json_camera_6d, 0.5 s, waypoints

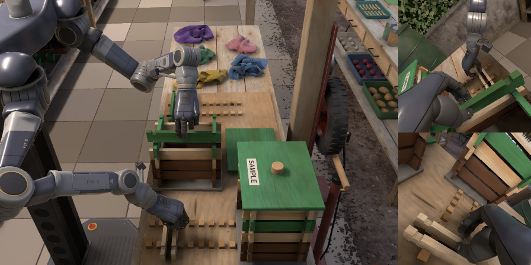R -78 282 1164, 7 78 63, 100 -4 -6, 15, tips 15 32 124, 24 62 125, 6 62 126, -10 40 66, -21 39 59. L -51 0 1212, 3 79 61, 5 -61 79, 8, tips 15 -35 125, 24 -57 126, 6 -58 126, -10 -42 56, -22 -41 51. Base. Camera 1025, -3 -77 -63
{"right": {"position": [-0.078, 0.282, 1.164], "rotation": [0.025, -0.631, 0.776, 0.997, -0.040, -0.065], "gripper": 0.015, "thumb": [0.015, 0.032, 0.124], "index": [0.024, 0.062, 0.125], "middle": [0.006, 0.062, 0.126], "ring": [-0.010, 0.040, 0.066], "little": [-0.021, 0.039, 0.059]}, "left": {"position": [-0.051, 0.000, 1.212], "rotation": [-0.998, -0.002, 0.056, 0.046, -0.607, 0.793], "gripper": 0.008, "thumb": [0.015, -0.035, 0.125], "index": [0.024, -0.057, 0.126], "middle": [0.006, -0.058, 0.126], "ring": [-0.010, -0.042, 0.056], "little": [-0.022, -0.041, 0.051]}, "base": [0.000, 0.000, 0.000]}

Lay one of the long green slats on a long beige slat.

{"right": {"position": [-0.078, 0.282, 1.164], "rotation": [0.025, -0.630, 0.776, 0.997, -0.040, -0.065], "gripper": 0.015, "thumb": [0.015, 0.032, 0.124], "index": [0.024, 0.062, 0.125], "middle": [0.006, 0.062, 0.126], "ring": [-0.010, 0.040, 0.066], "little": [-0.022, 0.039, 0.059]}, "left": {"position": [-0.050, 0.017, 1.225], "rotation": [-1.000, 0.014, 0.028, 0.014, -0.600, 0.800], "gripper": 0.000, "thumb": [0.016, -0.045, 0.122], "index": [0.023, -0.051, 0.124], "middle": [0.006, -0.054, 0.124], "ring": [-0.010, -0.042, 0.056], "little": [-0.021, -0.041, 0.051]}, "base": [0.000, 0.000, 0.000]}
